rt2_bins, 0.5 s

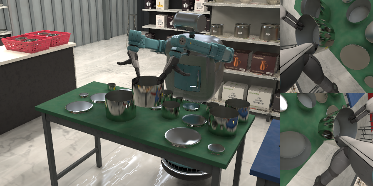R 687 -157 292, 33 -56 -76, 21 83 -52, 96, tips 15 -37 106, 21 131 106, 4 132 107. L 687 156 291, 33 56 -76, -22 83 52, 96, tips 15 37 106, 21 -130 106, 4 -131 107. Base. Camera 2020 761 803, -79 -49 -36, -52 85 -1

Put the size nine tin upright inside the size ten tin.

0 128 128 128 128 128 128 0 128 128 128 128 128 128 128 126 128 128 129 128 128 128 127 0 128 128 128 128 129 129 128 129 129 108 84 108
